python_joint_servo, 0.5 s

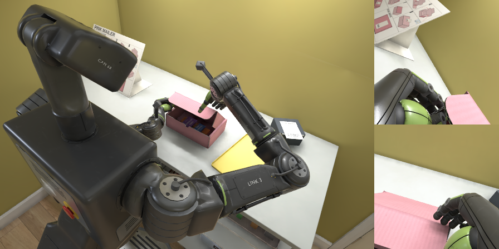R joints 77 32 -63 109 58 -82 83, 505 -24 1040, -5 43 -90, 100 -5 -8, 66, tips 15 6 125, 21 87 126, 4 87 126, -13 88 122, -28 89 109. L joints 21 24 -50 113 -49 -84 158, 538 166 946, 97 -20 -14, -20 -98 0, 0, tips 19 -42 123, 22 -56 126, 4 -55 125, -13 -57 121, -27 -52 109. Torso joints 408. Base. Camera -123 -347 1565, 62 41 -67, 59 -80 7
right.servo_j([1.340, 0.554, -1.106, 1.907, 1.017, -1.439, 1.447])
right.gripper.move(0.066)
right.move_thumb(0.015, 0.006, 0.125)
right.move_index(0.021, 0.087, 0.126)
right.move_middle(0.004, 0.087, 0.126)
right.move_ring(-0.013, 0.088, 0.122)
right.move_little(-0.028, 0.089, 0.109)
left.servo_j([0.364, 0.424, -0.867, 1.974, -0.851, -1.466, 2.764])
left.gripper.move(0.000)
left.move_thumb(0.019, -0.042, 0.123)
left.move_index(0.022, -0.056, 0.126)
left.move_middle(0.004, -0.055, 0.125)
left.move_ring(-0.013, -0.057, 0.121)
left.move_little(-0.027, -0.052, 0.109)
torso.move(0.408)
base.move(0.000, 0.000, 0.000)

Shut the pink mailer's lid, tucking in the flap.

right.servo_j([1.497, 0.275, -1.195, 1.525, 1.172, -1.586, 1.118])
right.gripper.move(0.074)
right.move_thumb(0.015, 0.003, 0.125)
right.move_index(0.021, 0.091, 0.126)
right.move_middle(0.004, 0.091, 0.126)
right.move_ring(-0.013, 0.091, 0.122)
right.move_little(-0.027, 0.093, 0.108)
left.servo_j([0.363, 0.425, -0.867, 1.974, -0.849, -1.465, 2.764])
left.move_thumb(0.021, -0.052, 0.119)
left.move_index(0.021, -0.049, 0.123)
left.move_middle(0.004, -0.051, 0.123)
left.move_little(-0.028, -0.052, 0.110)
